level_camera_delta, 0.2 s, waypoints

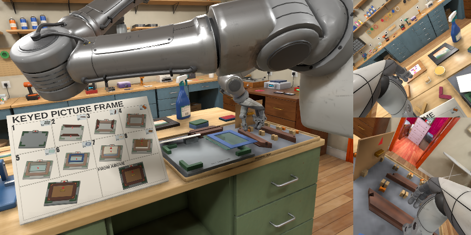R 310 339 1001, 0 100 0, 96 0 29, 44, tips 14 21 134, 25 81 135, 6 81 135, -11 43 71. L -186 4 799, 0 100 0, 47 0 -88, 104, tips 9 10 133, 25 -112 135, 6 -113 135, -11 -113 131. Base. Camera 1266, -2 26 96, 100 7 0

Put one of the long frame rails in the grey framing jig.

R500503500500500500501t500500500i500500500m500500500r500500500 L500500500500500500500 B500500500
